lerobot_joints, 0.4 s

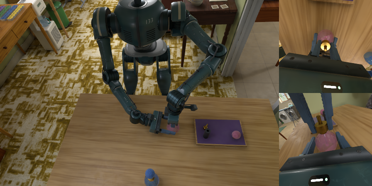R joints 44 -6 -44 47 -75 45 -86, 554 183 41, 16 97 -20, 99 -16 0, 66. L joints 87 32 -92 75 89 -85 -56, 554 179 88, 0 -1 -100, 99 -17 0, 28. Torso joints 363. Base. Camera 1007 136 956, -59 -13 -80, -7 99 -11
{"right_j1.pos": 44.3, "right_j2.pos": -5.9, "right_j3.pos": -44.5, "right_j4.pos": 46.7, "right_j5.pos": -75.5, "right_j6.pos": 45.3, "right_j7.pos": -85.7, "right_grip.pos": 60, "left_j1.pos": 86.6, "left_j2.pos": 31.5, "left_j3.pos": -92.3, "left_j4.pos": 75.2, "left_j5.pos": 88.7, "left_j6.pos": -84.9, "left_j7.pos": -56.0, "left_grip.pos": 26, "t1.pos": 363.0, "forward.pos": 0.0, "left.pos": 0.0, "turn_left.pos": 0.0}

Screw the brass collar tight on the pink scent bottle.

{"right_j1.pos": 44.5, "right_j2.pos": -5.7, "right_j3.pos": -44.8, "right_j4.pos": 46.9, "right_j5.pos": -75.7, "right_j6.pos": 45.3, "right_j7.pos": -84.9, "right_grip.pos": 51, "left_j1.pos": 86.4, "left_j2.pos": 31.5, "left_j3.pos": -91.9, "left_j4.pos": 75.2, "left_j5.pos": 88.4, "left_j6.pos": -85.2, "left_j7.pos": -105.4, "left_grip.pos": 22, "t1.pos": 361.5, "forward.pos": -0.1, "left.pos": 0.2, "turn_left.pos": 0.0}
